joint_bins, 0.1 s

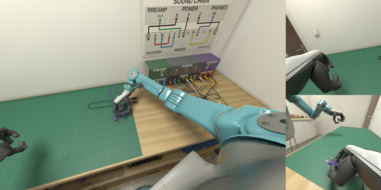R joints 58 20 -35 55 89 -99 -42, 484 -139 23, -59 16 -79, 26 96 0, 0, tips 19 39 105, 18 60 107, 7 44 66. L joints 31 54 -31 130 17 -69 78, 525 242 119, 38 -28 -88, -90 -32 -29, 12, tips 17 -28 107, 17 -66 108, 6 -44 74. Torso joints 272. Base. Head -33 45. Camera 150 -44 510, 59 -39 -71, -55 -84 0

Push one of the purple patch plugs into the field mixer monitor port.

128 128 128 128 128 128 129 0 128 128 128 128 128 128 128 128 127 128 128 128 128 128 128 128 31 128 128 128 128 128 128 128 128 128 128 128 128 128 128 128
